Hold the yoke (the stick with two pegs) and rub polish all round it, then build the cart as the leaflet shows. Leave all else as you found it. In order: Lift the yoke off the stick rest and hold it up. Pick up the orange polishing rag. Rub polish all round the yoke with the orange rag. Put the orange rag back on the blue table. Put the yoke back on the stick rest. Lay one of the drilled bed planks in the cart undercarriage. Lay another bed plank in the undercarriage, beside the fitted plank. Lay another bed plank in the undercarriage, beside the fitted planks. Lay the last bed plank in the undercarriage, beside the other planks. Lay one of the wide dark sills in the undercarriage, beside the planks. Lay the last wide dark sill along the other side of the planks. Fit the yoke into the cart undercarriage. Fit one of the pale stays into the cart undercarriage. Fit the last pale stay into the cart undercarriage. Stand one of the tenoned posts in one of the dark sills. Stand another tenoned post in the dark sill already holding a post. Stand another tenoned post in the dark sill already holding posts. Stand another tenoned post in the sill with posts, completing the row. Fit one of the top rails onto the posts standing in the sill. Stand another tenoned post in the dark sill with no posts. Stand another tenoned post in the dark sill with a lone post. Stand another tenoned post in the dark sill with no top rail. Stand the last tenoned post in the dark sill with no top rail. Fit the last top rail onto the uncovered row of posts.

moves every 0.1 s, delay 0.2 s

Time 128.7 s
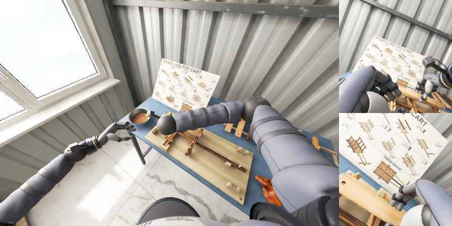C546 R516626348514597520555475580027t515526624i524568625m506568625r490543556l478542551e574570322 L459611326595532504491538408020t515471624i521436626m504436625r488435622l472433610e379603230

hold
hold
R499502501500501500500
R499504501499502500500e495495502
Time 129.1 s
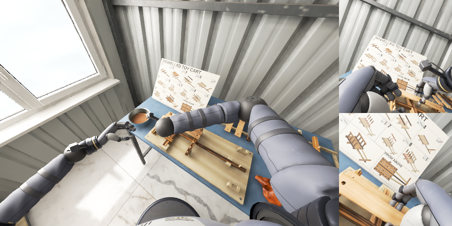C546 R516626348514597520556476579027t515526624i524568625m506568625r490543556l478542551e574570323 L458611326595532504491538408020t515471624i521436626m504436625r488435622l472433610e379602230

R500506500e495493502
R500505500e497496501
R500504499e497496501
Re496492502
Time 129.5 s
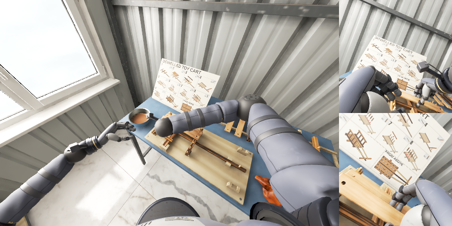C546 R516629348514597519557476579027t515526624i524568625m506568625r490543556l478542551e572569323 L458611326595532504491538408020t515471624i521436626m504436625r488435622l472433610e379603230

hold
R499500500t501509498i499495499m500495498
Rt500503500i500498500m500498500
Rt500499500i500501500m500501500
